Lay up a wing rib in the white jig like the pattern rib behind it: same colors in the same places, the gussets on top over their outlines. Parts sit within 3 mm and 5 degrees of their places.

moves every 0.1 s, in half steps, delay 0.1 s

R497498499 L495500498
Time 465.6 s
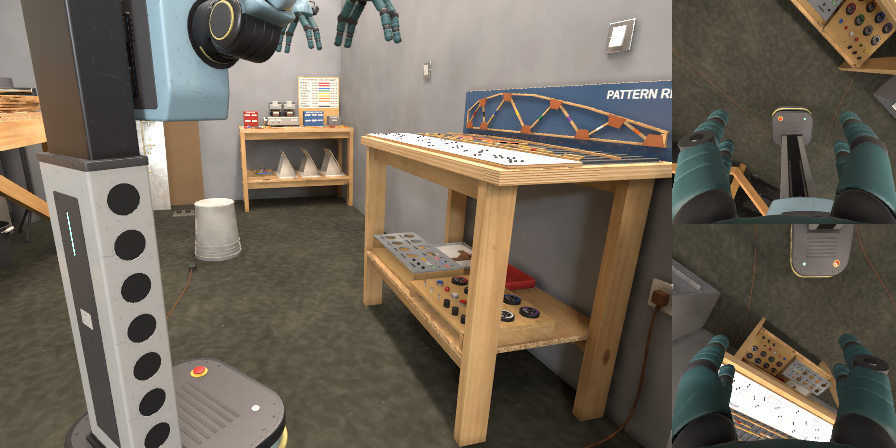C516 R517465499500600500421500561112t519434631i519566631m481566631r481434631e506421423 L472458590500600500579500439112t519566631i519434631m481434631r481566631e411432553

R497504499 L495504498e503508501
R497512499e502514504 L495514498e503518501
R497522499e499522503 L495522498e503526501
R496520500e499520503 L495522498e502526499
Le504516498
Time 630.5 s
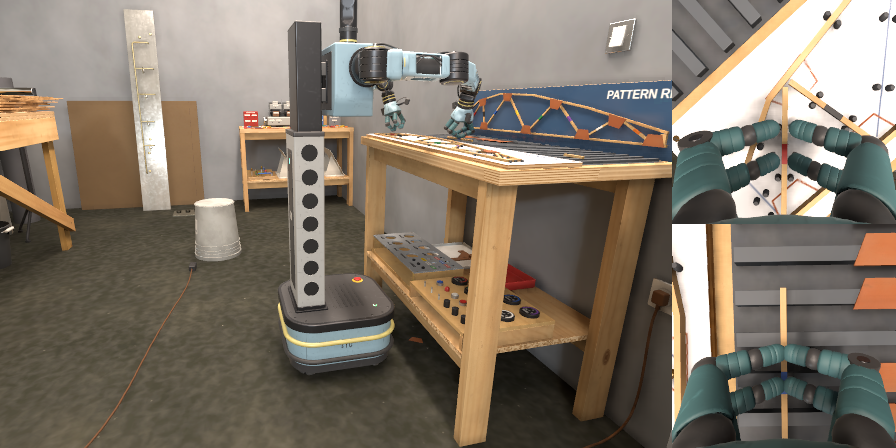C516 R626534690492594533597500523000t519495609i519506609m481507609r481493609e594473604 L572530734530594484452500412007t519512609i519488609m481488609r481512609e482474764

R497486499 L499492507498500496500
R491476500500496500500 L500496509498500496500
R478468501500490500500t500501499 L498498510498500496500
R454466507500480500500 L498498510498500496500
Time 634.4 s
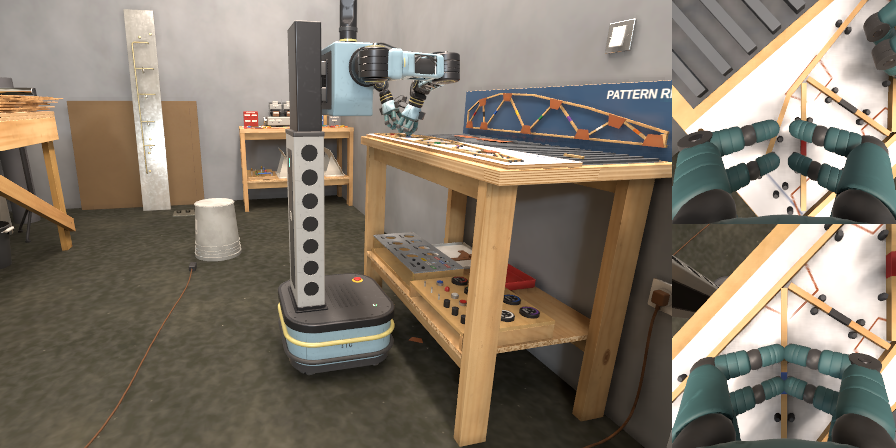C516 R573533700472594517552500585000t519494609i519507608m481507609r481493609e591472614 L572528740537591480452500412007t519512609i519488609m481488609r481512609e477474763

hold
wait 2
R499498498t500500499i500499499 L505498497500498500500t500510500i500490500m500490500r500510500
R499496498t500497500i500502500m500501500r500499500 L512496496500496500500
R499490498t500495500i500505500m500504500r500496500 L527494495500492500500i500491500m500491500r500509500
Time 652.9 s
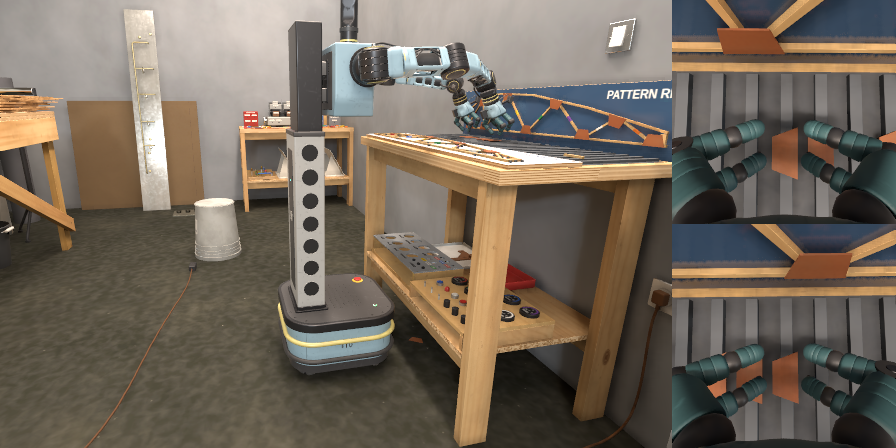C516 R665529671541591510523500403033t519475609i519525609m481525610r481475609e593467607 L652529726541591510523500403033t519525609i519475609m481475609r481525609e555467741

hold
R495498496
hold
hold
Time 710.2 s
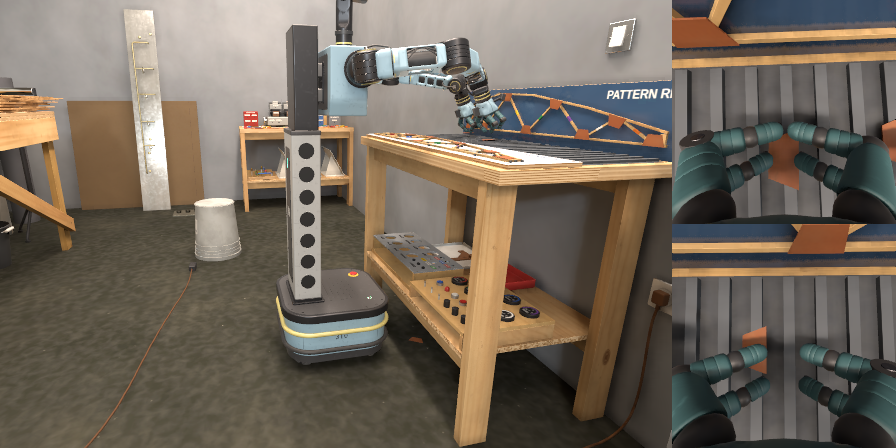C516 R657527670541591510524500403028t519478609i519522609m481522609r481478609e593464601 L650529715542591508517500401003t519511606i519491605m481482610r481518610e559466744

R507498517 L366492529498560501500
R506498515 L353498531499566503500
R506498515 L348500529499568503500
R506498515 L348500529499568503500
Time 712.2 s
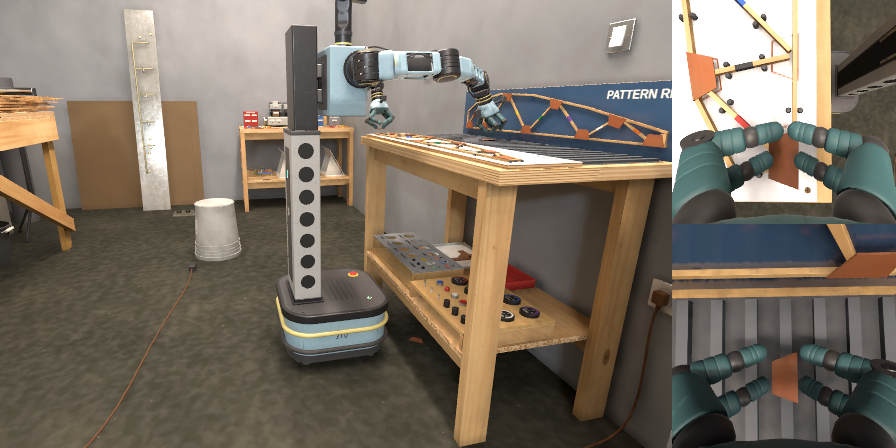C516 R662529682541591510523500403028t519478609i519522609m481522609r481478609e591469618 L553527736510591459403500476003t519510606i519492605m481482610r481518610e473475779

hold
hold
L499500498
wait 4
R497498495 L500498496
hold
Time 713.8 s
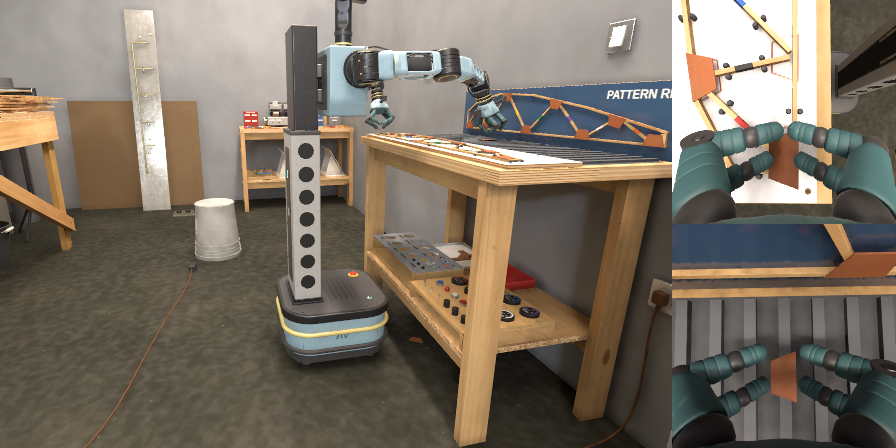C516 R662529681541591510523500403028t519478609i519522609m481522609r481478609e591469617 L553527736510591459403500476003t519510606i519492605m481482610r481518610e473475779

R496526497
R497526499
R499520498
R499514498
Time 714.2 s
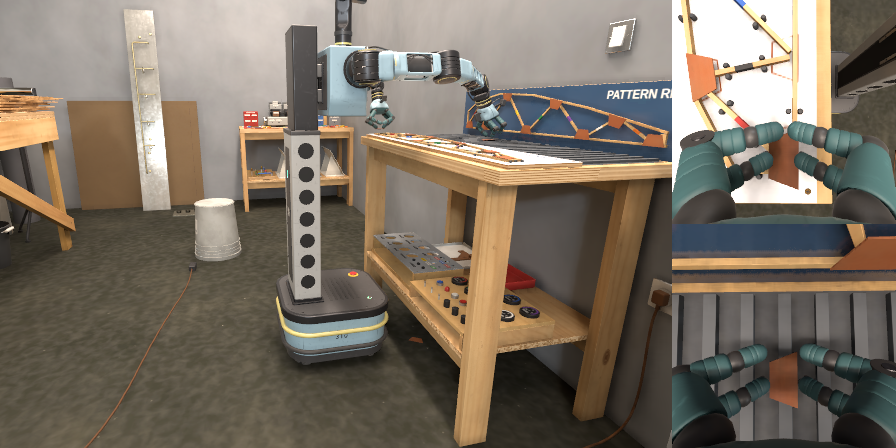C516 R662532681541591510524500403028t519478609i519522609m481522609r481478609e591471617 L553527736510591459403500476003t519510606i519492605m481482610r481518610e473475779

R498508496
hold
hold
hold
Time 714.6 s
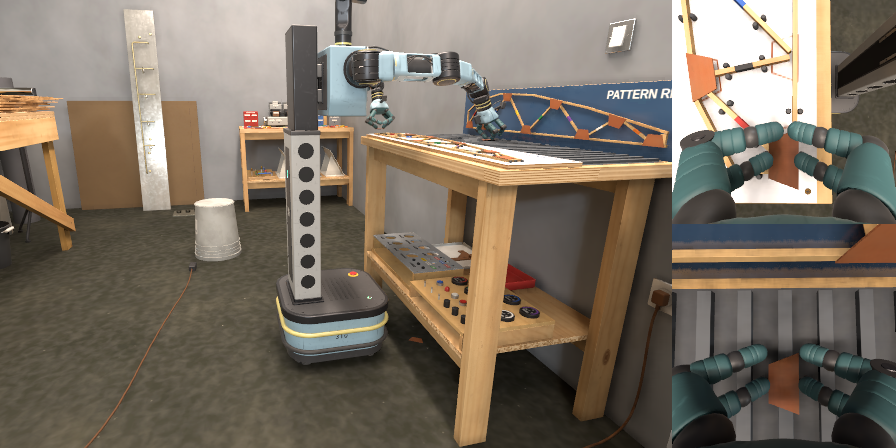C516 R662535682541591510524500403028t519478609i519522609m481522609r481478609e591472617 L553527736510591459403500476003t519510606i519492605m481482610r481518610e473475779

R498500496t500505500i500495500m500495500r500505500
hold
Rt500505500i500495500m500495500r500505500
Rt500505500i500495500m500500499r500500501
R499498498t500500499i500499499m500499499r500501499
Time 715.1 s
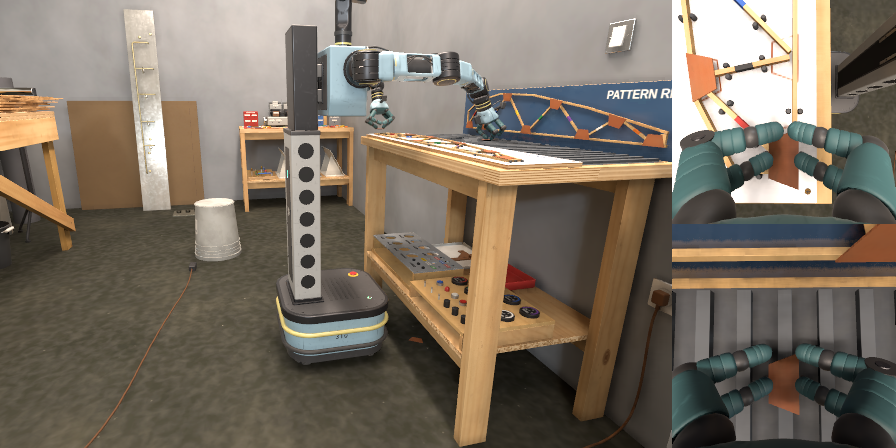C516 R662535681541591510524500403019t519483609i519517609m481518609r481482609e591472617 L553527736510591459403500476003t519510606i519492605m481482610r481518610e473475779

R499496498t500501499i500497498m500497498r500503498
R499488498t500503498i500494496m500492497r500508496
R497478495t500505498i500493496m500491496r500509496
R491466487500504500500t500504498
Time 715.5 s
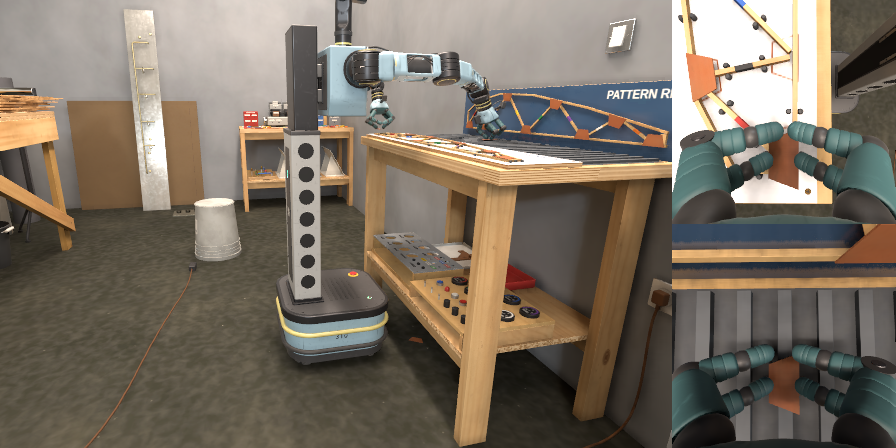C516 R662534681541591510524500403013t519485608i519514608m481518609r481482609e591472618 L553527736510591459403500476003t519510606i519492605m481482610r481518610e473475779

R483460473500510500500r500509495
R469464446500520500500i500499500
R456472417500532500500
R442484391500542500500
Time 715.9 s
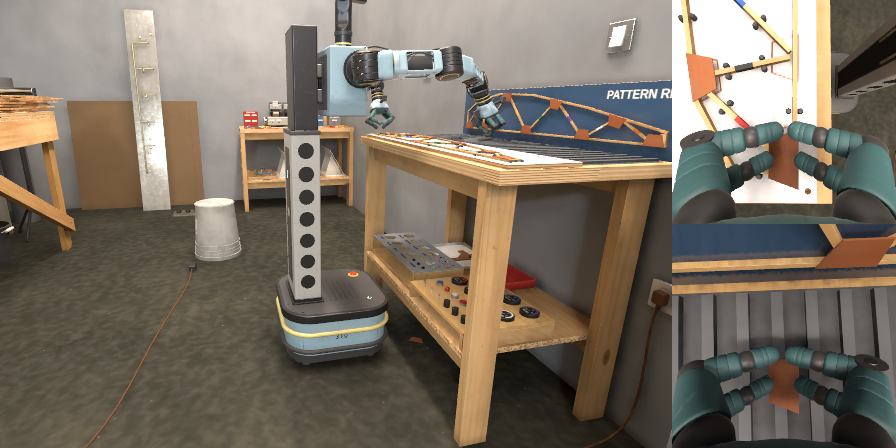C516 R660529678542590508519500402004t519489606i519509605m481518609r481482610e592467612 L553527736510591459403500476003t519510606i519492605m481482610r481518610e473475779

R430492374501548502500
R423498364499552503500
R418500360499556503500e481468392
R417500358499556503500
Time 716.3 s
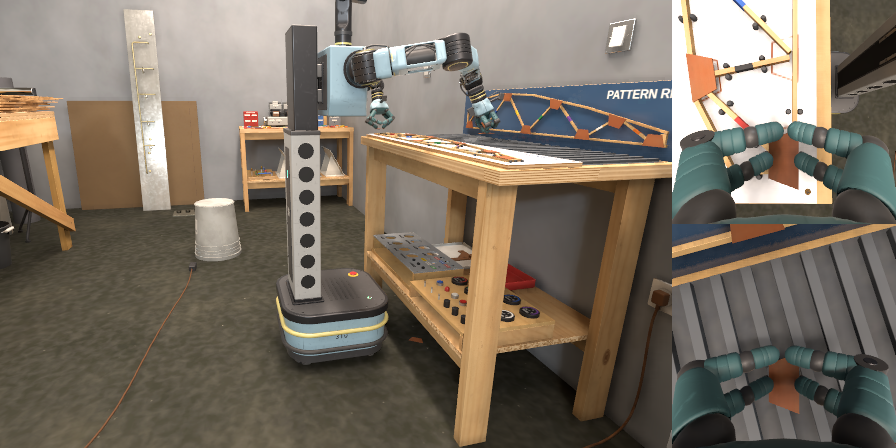C516 R650527659543590498494501400004t519489606i519509605m481518609r481482610e592461593 L553527736510591459403500476003t519510606i519492605m481482610r481518610e473475779

R417500358499556503500
R418500360499556503500
R418502360497556504500
R417500361497556504500
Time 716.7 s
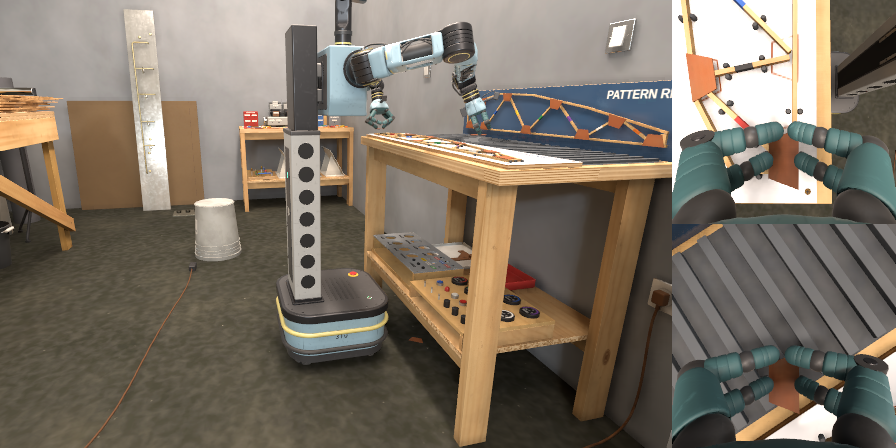C516 R637527636541590486464502407004t519489606i519509605m481518609r481482610e587457574 L553527736510591459403500476003t519510606i519492605m481482610r481518610e473475779

R415500362497556504500
R413500363499556503500
R413500363499556503500
R413502363497556504500
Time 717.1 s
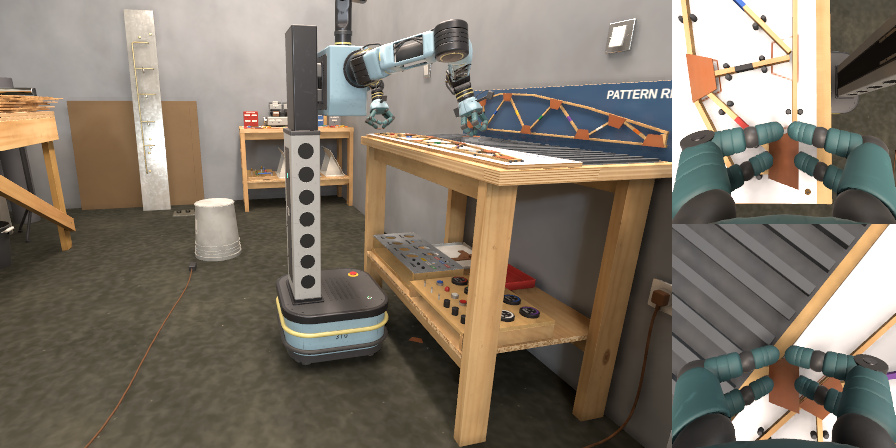C516 R623526613534591474437502423004t519489606i519509605m481518609r481482610e577459557 L553527735510591459403500476003t519510606i519492605m481482610r481518610e473475779

R413502363496556502500
R412502365496556502500
R413504367496556502500
R419504378497552504500
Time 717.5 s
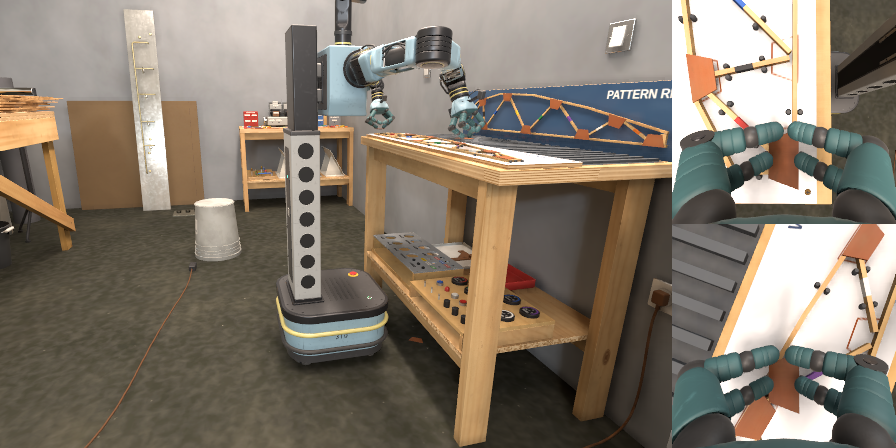C516 R607527587523591465414502449004t519489606i519509605m481518609r481482610e556468538 L553527735510591459403500476003t519510606i519492605m481482610r481518610e474475779

R426506392499548503500
R442504417497536504500
R460504442496526502500
R478502467
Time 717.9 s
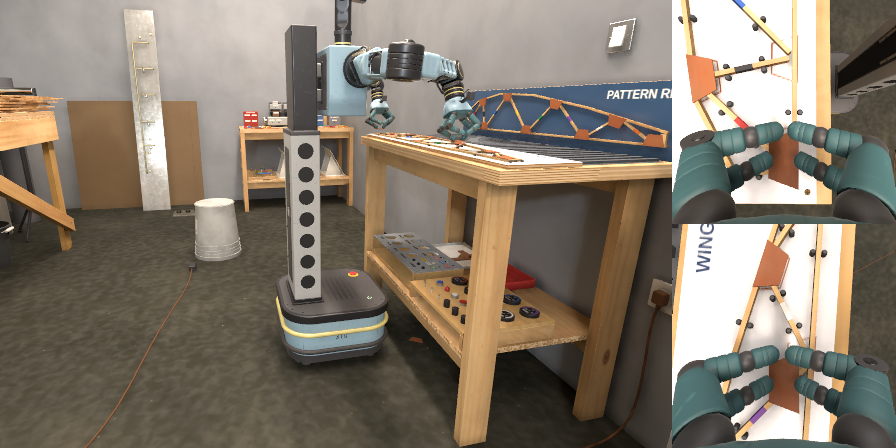C516 R596527572513591461405501470004t519489606i519509605m481518609r481482610e542475533 L553527735510591459403500476003t519510606i519492605m481482610r481518610e474475779

hold
hold
hold
hold
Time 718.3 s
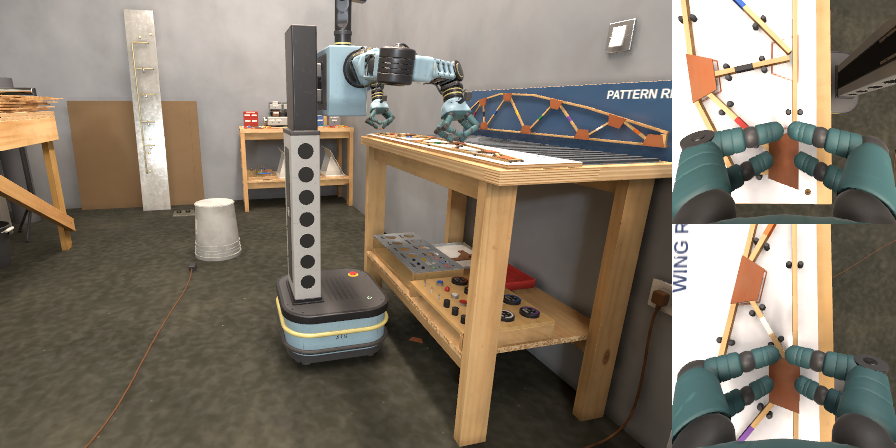C516 R594528567510591459403500476004t519489606i519509605m481518609r481482610e538477532 L553527735510591459403500476003t519510606i519492605m481482610r481518610e474475779

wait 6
R496500502
hold
hold
R498498501
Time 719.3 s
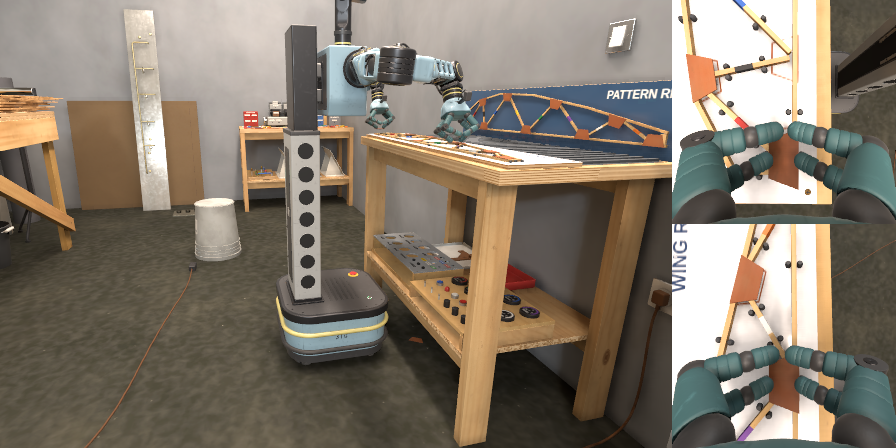C516 R593528568510590459403500476004t519489606i519509605m481518609r481482610e538477532 L553527735510591459403500476003t519510606i519492605m481482610r481518610e474475779

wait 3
R498506496503500501500 L498510496503498501500
R498514492 L499518494505498502500
R498518492 L499524494505498502500
R498518496 L498522496
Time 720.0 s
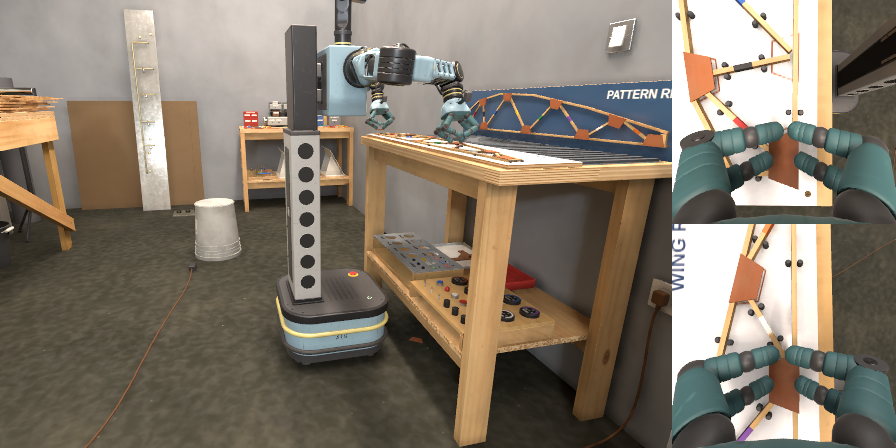C516 R593529567510591459403500476004t519489606i519509605m481518609r481482610e538477532 L553528735510591460403500476003t519510606i519492605m481482610r481518610e474475779

R497514499 L497518499
R498510501 L498514501
R498506501
R498504501 L499504498
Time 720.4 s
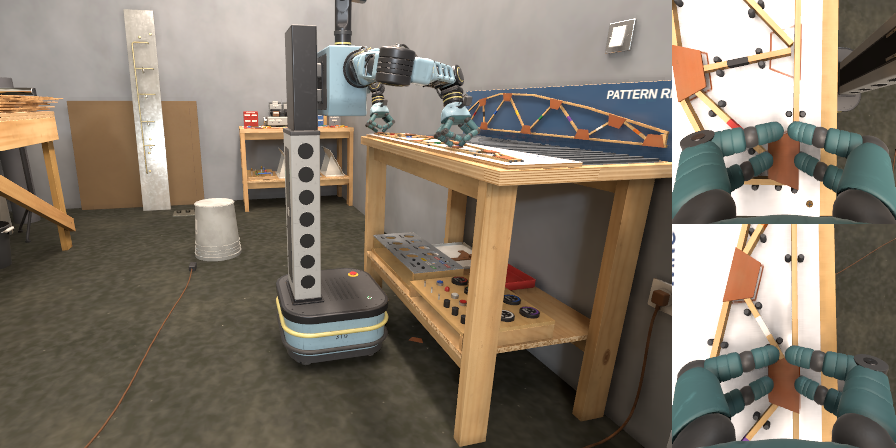C516 R593531567510591460403500476004t519489606i519509605m481518609r481482610e537477532 L553532735510592462403500475003t519510606i519492605m481482610r481518610e475475779

hold
L497504499
L497504499500500500500
hold
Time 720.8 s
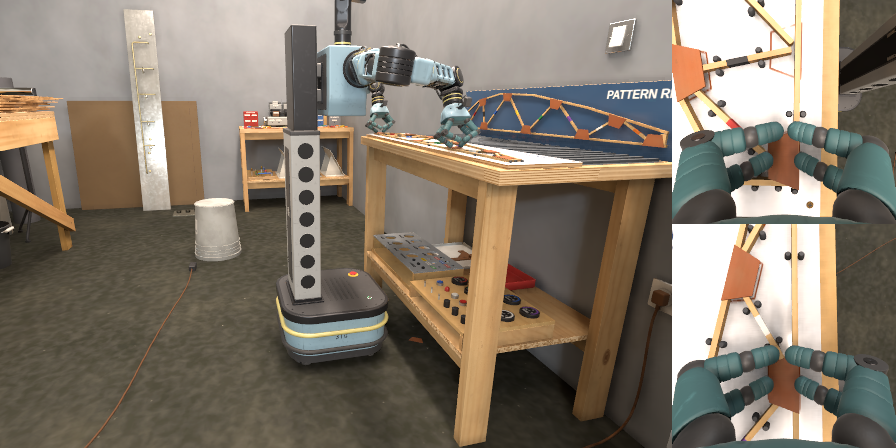C516 R593532567510591460403500476004t519489606i519509605m481518609r481482610e537477532 L553532735510592462403500475003t519510606i519492605m481482610r481518610e475475779

hold
Li500499500
R499498498t500497501i500504501m500495496r500505496 L498502501t500503501i500496501m500506496r500495496
R499500498t500491503i500511503m500501499r500499499 Lt500509503i500489504m500499499r500501499
R499498498t500488503i500515504m500506500r500494500 Lt500513503i500485504m500494500r500506500
R498484501t500490502i500513503m500507500r500493500 L497488499t500511502i500487503m500493500r500507500
R499466503t500494501 L500470500500498500500t500507501m500492501r500507501
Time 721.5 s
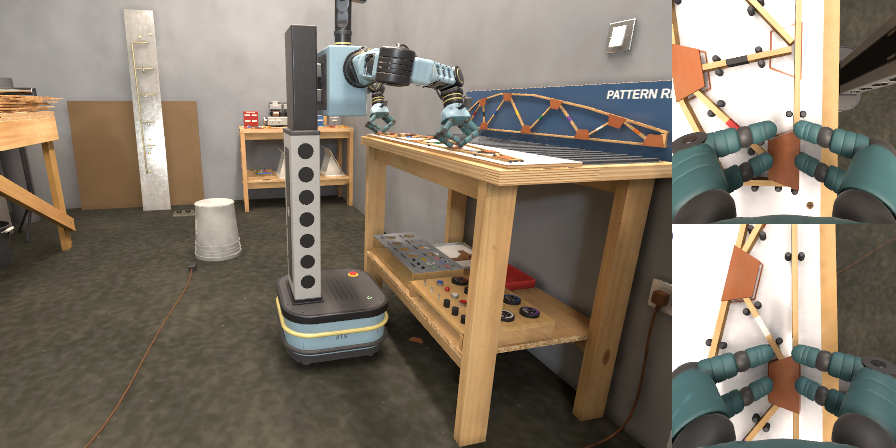C516 R594532567510591460403500476019t519481609i519517608m481519609r481481609e537477532 L553532735510592462403500475018t519518609i519484608m481481609r481519609e475475779

R506444508499494498500r500497500 L502446499500496500500r500503500e499508498
R517432516496488497500 L505432497502490499500m500499500e503504501
R536434533491474496500 L512436496503480501500
R555446552486462494500 L519450492505470502500
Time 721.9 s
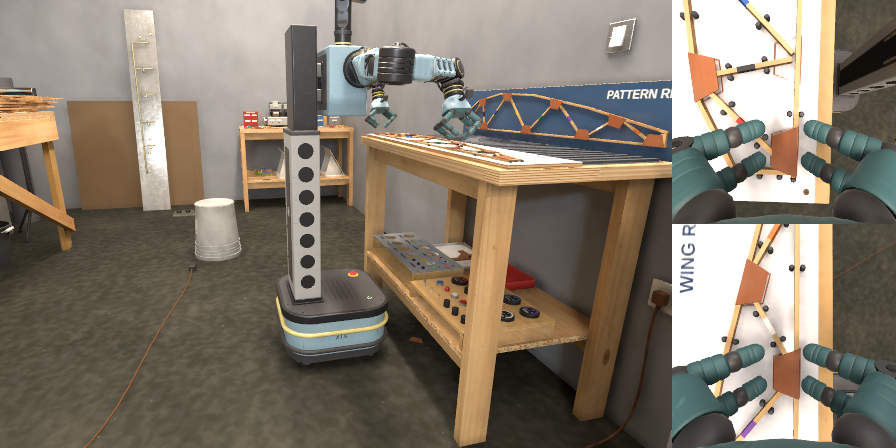C516 R595524568512591460404500473033t519476610i519524609m481525609r481475609e538476532 L553525735511592463404500473033t519525609i519476609m481475609r481525609e475475779

R573464570480448492500 L526468493506460503500
R585476584478440489500 L532482492506454503500
R592484591478436484500e592450546 L532490492507450505500
R594486595481432481500 L532492492507450505500
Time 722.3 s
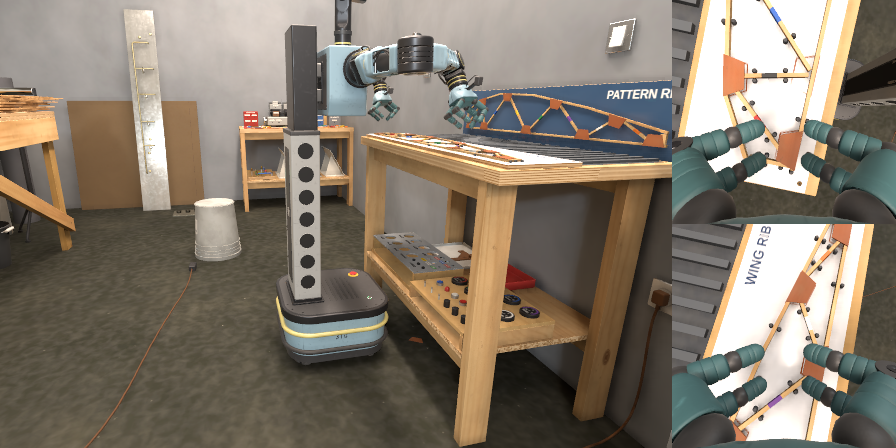C516 R606517578526586455414500450033t519475610i519525609m481525609r481475609e553469537 L558518734516594469411500454033t519525609i519476609m481475609r481525609e479474780

R594486595482432480500 L532492492507448505500
R592486596483430477500 L532492492507448505500
R590486597485430476500 L530494493507448505500
R590486597489430474500 L530494493506448506500
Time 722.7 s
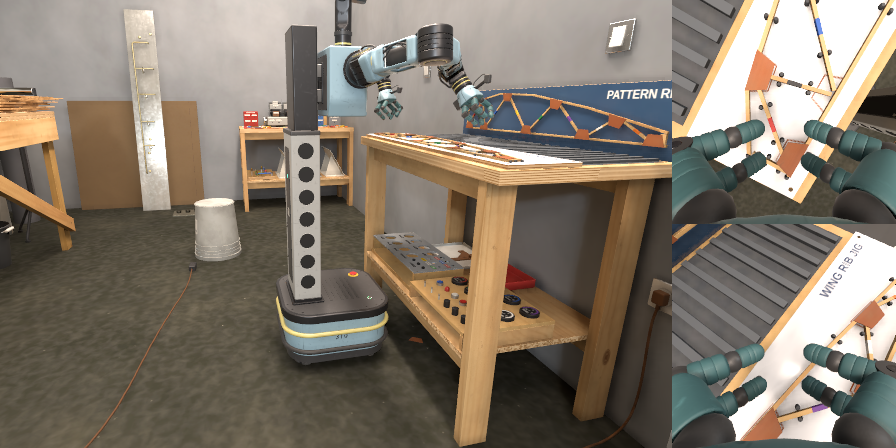C516 R623515594550577460438499421033t519475610i519525609m481525609r481475609e566462545 L563517733520596479429499430033t519525609i519476609m481475609r481525609e486472782

R589486598490430473500 L528494494506448506500
R588486596494430472500 L529492496506448506500
R586488597496430471500e519498519 L528492494505448509500e560474502
R582488594498430471500e516498517 L528494494505450509500
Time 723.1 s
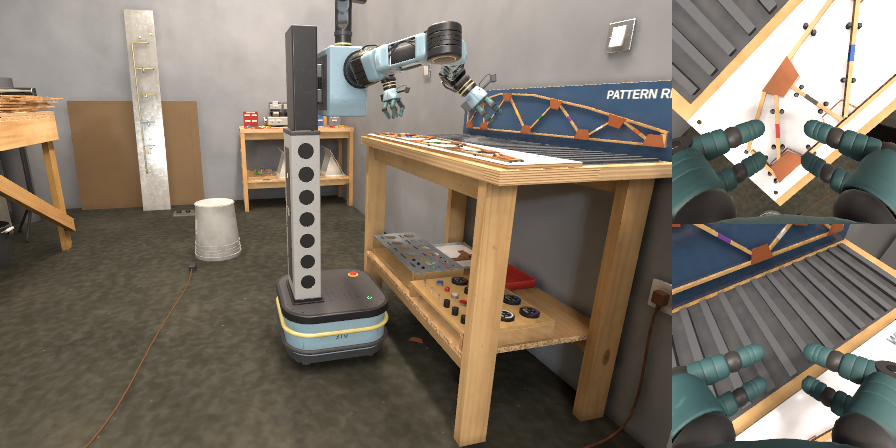C516 R638512611572567479473499404033t519475610i519525609m481525609r481475609e573461551 L569516732521597488453500412033t519525609i519476609m481475609r481525609e495469783

R576488587501436472500 L525494496504454507500
R566488576503442476500 L520494496503458505500
R549490558504454482500 L514494497502468504500
R532494539504468486500 L510496497502478504500
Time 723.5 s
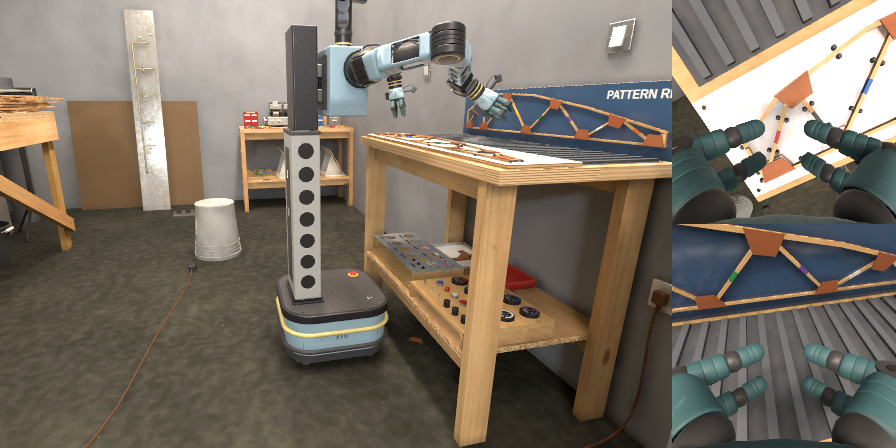C516 R652510626583555507509500400033t519475610i519525609m481525609r481475609e576461555 L573515732518598496479500402033t519525609i519476609m481475609r481525609e504466782

R516496521502482492500 L506498499501488502500
R506498508
hold
hold
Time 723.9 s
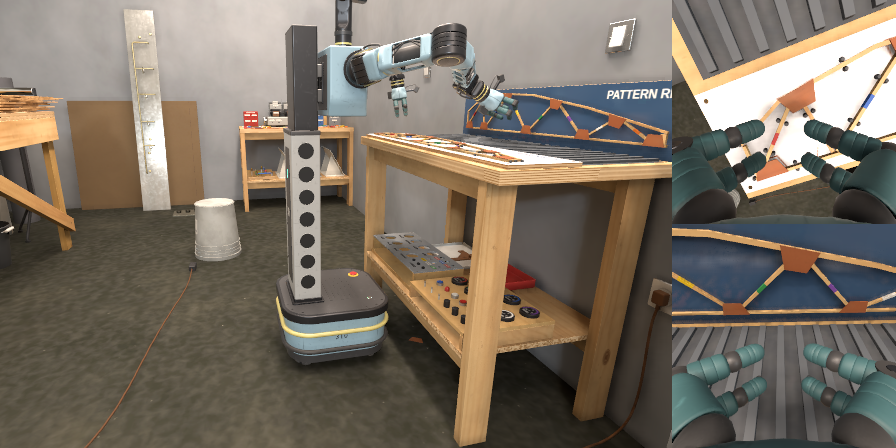C516 R657509632584550519522500403033t519475610i519525609m481525609r481475609e576461555 L575515731517598498489500401033t519525609i519476609m481475609r481525609e507465782

hold
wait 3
L496500500
hold
hold
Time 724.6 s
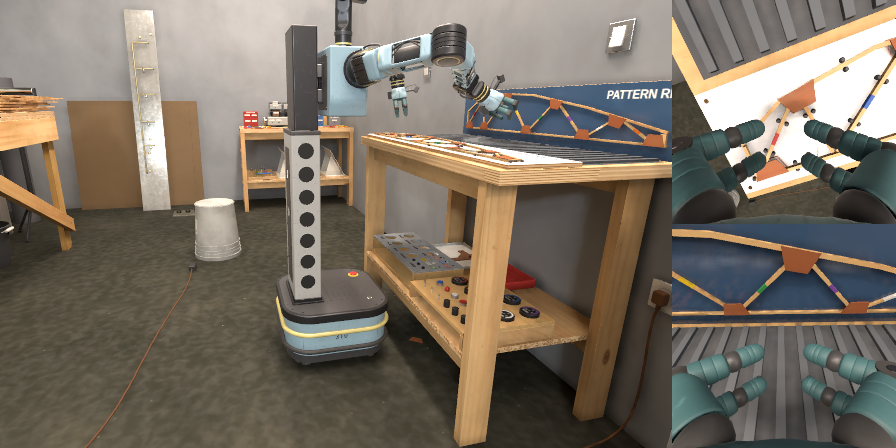C516 R657509632584550520523500403033t519475610i519525609m481525609r481475609e576462555 L575515731517598498489500401033t519525609i519476609m481475609r481525609e507465782

hold
hold
B496500500
B490500500
